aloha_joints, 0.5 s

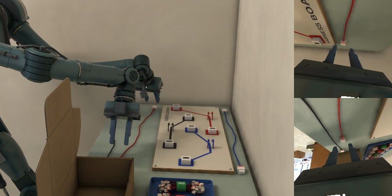R joints 74 1 -96 45 -119 102 -39, 553 -138 843, -5 -56 -83, 100 -7 -1, 35. L joints 48 -12 16 52 127 85 -111, 617 300 839, 15 55 -82, -96 27 1, 39. Torso joints 409. Base. Camera 750 -1203 1335, -10 95 -31, 99 10 0
[0.830, -0.218, 0.286, 0.905, 2.213, 1.478, -1.933, 0.35, 1.294, 0.019, -1.673, 0.788, -2.069, 1.773, -0.688, 0.31, 0.409, 0.000, 0.000, 0.000]

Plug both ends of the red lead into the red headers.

[0.792, -0.176, 0.298, 0.854, 2.252, 1.349, -1.975, 0.33, 1.224, -0.034, -1.690, 0.598, -2.078, 1.691, -0.703, 0.31, 0.409, 0.000, 0.000, 0.000]
